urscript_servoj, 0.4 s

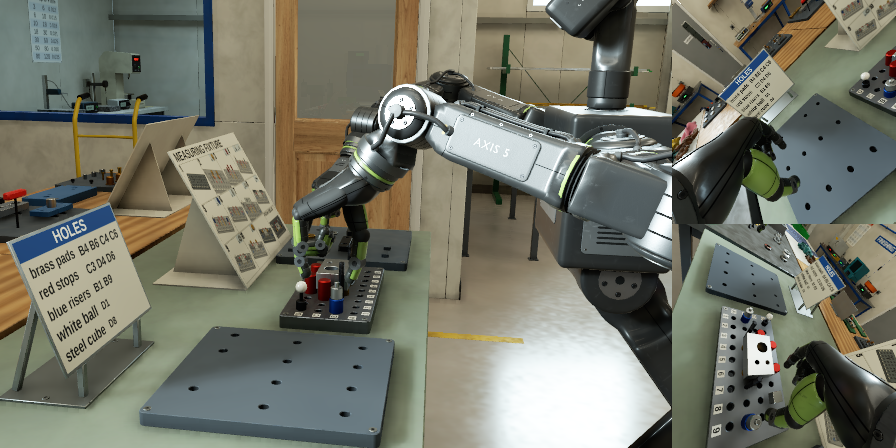R joints 112 41 -113 108 99 -41 8, 474 -72 103, -1 0 -100, 55 83 0, 45, tips 15 6 124, 15 88 125, 6 43 74, -10 40 66, -21 39 60. L joints 83 89 -66 117 85 -70 20, 423 386 156, 0 0 -100, -99 17 0, 28, tips 15 -17 124, 15 -77 125, 6 -43 75, -10 -40 66, -22 -39 60. Torso joints 409. Base. Camera 296 1172 399, 14 -96 -22, -99 -15 2
servoj([1.9528, 0.7165, -1.9676, 1.8786, 1.7271, -0.7126, 0.1397]) # right
rq_move(136) # right
set_thumb([0.015, 0.006, 0.124]) # right
set_index([0.015, 0.088, 0.125]) # right
set_middle([0.006, 0.043, 0.074]) # right
set_ring([-0.010, 0.040, 0.066]) # right
set_little([-0.021, 0.039, 0.060]) # right
servoj([1.4499, 1.5554, -1.1586, 2.0444, 1.4907, -1.2183, 0.3431]) # left
rq_move(180) # left
set_thumb([0.015, -0.017, 0.124]) # left
set_index([0.015, -0.077, 0.125]) # left
set_middle([0.006, -0.043, 0.075]) # left
set_ring([-0.010, -0.040, 0.066]) # left
set_little([-0.022, -0.039, 0.060]) # left
set_torso([0.409])
set_base([0.000, 0.000, 0.0000])

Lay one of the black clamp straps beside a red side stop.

servoj([1.7338, 0.7857, -1.7308, 1.6419, 2.1263, -1.0357, -0.7951]) # right
set_middle([0.006, 0.044, 0.074]) # right
set_ring([-0.010, 0.041, 0.066]) # right
servoj([1.4491, 1.5564, -1.1592, 2.0448, 1.4903, -1.2172, 0.3428]) # left
set_index([0.016, -0.078, 0.125]) # left
set_little([-0.021, -0.039, 0.060]) # left
set_base([0.000, 0.000, -0.0001])
